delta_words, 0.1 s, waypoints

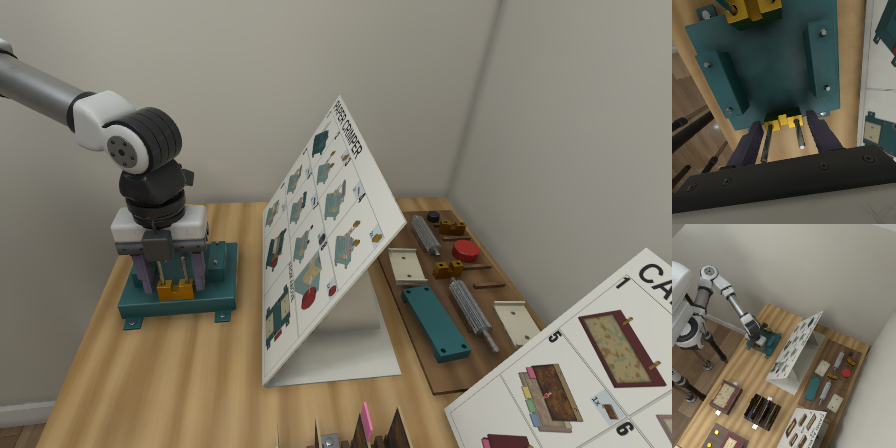R -210 418 428, 0 100 0, 99 0 17, 61. Base. Camera 480, 4 57 82, 100 -7 0

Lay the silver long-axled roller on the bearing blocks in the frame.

R right 7 up 88 away 2 tipaway 0 close 3 B500499500
